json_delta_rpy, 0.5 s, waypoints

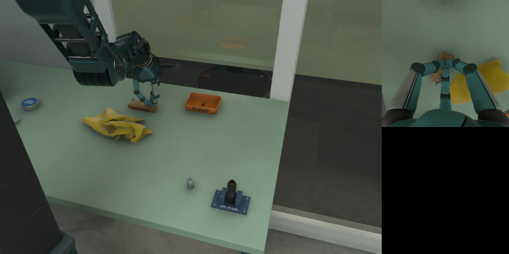R 529 177 38, -1 0 -100, -100 -8 1, 3, tips 0 -11 153, 8 5 153, -9 5 153. Base. Camera -250 -445 708, 67 40 -62, 50 -87 -3

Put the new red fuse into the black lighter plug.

{"arm": {"position": {"x": -0.2, "y": -1.8, "z": 29.8}, "grip": 0.00, "thumb": {"thumb_x": 0.0, "thumb_y": 8.5, "thumb_z": -5.9}, "index": {"index_x": -13.3, "index_y": -7.2, "index_z": -8.7}, "middle": {"middle_x": 12.1, "middle_y": -7.0, "middle_z": -8.9}}}
